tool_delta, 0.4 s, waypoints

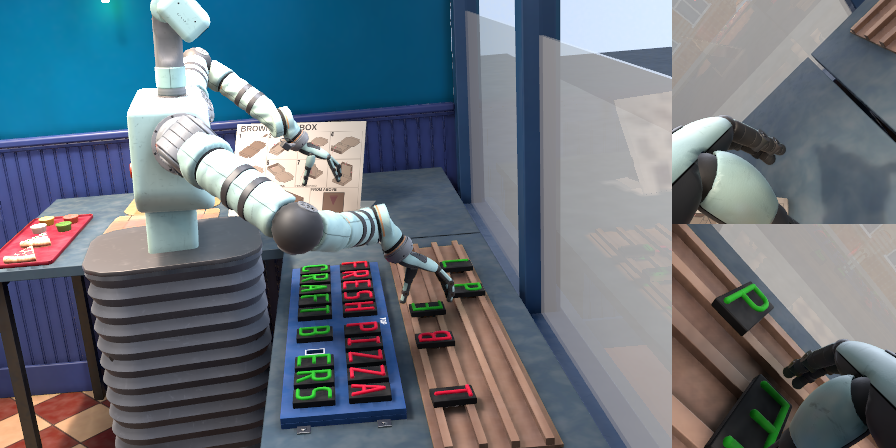R 135 696 1639, 0 100 0, 100 0 2, 81, tips 13 -9 104, 18 88 104, 3 88 106. L -89 585 2277, 0 100 0, -99 1 -16, 81, tips 13 9 104, 18 -87 105, 3 -89 105. Base. Camera 743, -2 30 95, 100 8 0

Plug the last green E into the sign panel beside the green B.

R500500515500500500500t500501500i500501500m500500500 L500500500t500500500i500499500m500499500 B500500500
